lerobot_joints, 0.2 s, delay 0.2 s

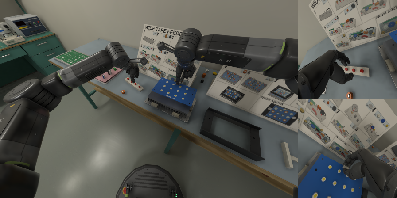R joints 115 28 -100 94 -104 90 -84, 561 -117 106, -13 7 -99, 86 -50 -15, 5, tips 14 37 124, 23 56 125, 6 58 125, -10 43 56, -22 42 51. L joints 90 34 -74 92 55 -77 49, 619 128 68, 0 0 -100, -99 13 0, 31, tips 15 -24 124, 24 -70 125, 6 -69 125, -10 -40 66, -21 -39 59. Torso joints 193. Base. Head 4 42. Camera 151 6 451, 63 5 -77, 7 -100 -1
{"right_j1.pos": 115.2, "right_j2.pos": 27.5, "right_j3.pos": -100.1, "right_j4.pos": 94.2, "right_j5.pos": -104.0, "right_j6.pos": 89.8, "right_j7.pos": -84.1, "right_grip.pos": 5, "right_thumb_x.pos": 13.5, "right_thumb_y.pos": 37.2, "right_thumb_z.pos": 123.8, "right_index_x.pos": 23.4, "right_index_y.pos": 56.1, "right_index_z.pos": 125.4, "right_middle_x.pos": 5.7, "right_middle_y.pos": 58.0, "right_middle_z.pos": 124.9, "right_ring_x.pos": -10.4, "right_ring_y.pos": 42.9, "right_ring_z.pos": 56.2, "right_little_x.pos": -21.9, "right_little_y.pos": 41.6, "right_little_z.pos": 50.7, "left_j1.pos": 89.6, "left_j2.pos": 34.1, "left_j3.pos": -73.7, "left_j4.pos": 91.8, "left_j5.pos": 55.2, "left_j6.pos": -76.6, "left_j7.pos": 49.1, "left_grip.pos": 32, "left_thumb_x.pos": 15.2, "left_thumb_y.pos": -23.7, "left_thumb_z.pos": 124.2, "left_index_x.pos": 23.6, "left_index_y.pos": -70.2, "left_index_z.pos": 125.1, "left_middle_x.pos": 5.8, "left_middle_y.pos": -69.3, "left_middle_z.pos": 125.3, "left_ring_x.pos": -9.8, "left_ring_y.pos": -40.2, "left_ring_z.pos": 66.0, "left_little_x.pos": -21.2, "left_little_y.pos": -38.9, "left_little_z.pos": 59.5, "t1.pos": 192.8, "forward.pos": 0.0, "left.pos": 0.0, "turn_left.pos": 0.0, "pan.pos": 4.1, "tilt.pos": 41.9}

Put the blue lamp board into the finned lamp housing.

{"right_j1.pos": 115.2, "right_j2.pos": 27.6, "right_j3.pos": -100.1, "right_j4.pos": 94.1, "right_j5.pos": -103.9, "right_j6.pos": 89.8, "right_j7.pos": -84.2, "right_grip.pos": 0, "right_thumb_x.pos": 17.1, "right_thumb_y.pos": 59.9, "right_thumb_z.pos": 114.0, "right_index_x.pos": 21.3, "right_index_y.pos": 43.8, "right_index_z.pos": 120.2, "right_middle_x.pos": 5.3, "right_middle_y.pos": 49.7, "right_middle_z.pos": 121.1, "right_ring_x.pos": -10.7, "right_ring_y.pos": 43.1, "right_ring_z.pos": 56.1, "right_little_x.pos": -21.3, "right_little_y.pos": 40.8, "right_little_z.pos": 51.4, "left_j1.pos": 88.7, "left_j2.pos": 34.3, "left_j3.pos": -75.6, "left_j4.pos": 91.5, "left_j5.pos": 54.4, "left_j6.pos": -74.2, "left_j7.pos": 49.7, "left_grip.pos": 32, "left_thumb_x.pos": 15.3, "left_thumb_y.pos": -23.9, "left_thumb_z.pos": 124.3, "left_index_x.pos": 23.7, "left_index_y.pos": -69.3, "left_index_z.pos": 125.1, "left_middle_x.pos": 5.8, "left_middle_y.pos": -69.5, "left_middle_z.pos": 125.4, "left_ring_x.pos": -10.7, "left_ring_y.pos": -40.3, "left_ring_z.pos": 66.0, "left_little_x.pos": -20.5, "left_little_y.pos": -39.0, "left_little_z.pos": 59.6, "t1.pos": 192.8, "forward.pos": 0.0, "left.pos": -0.3, "turn_left.pos": 0.0, "pan.pos": 4.1, "tilt.pos": 41.9}
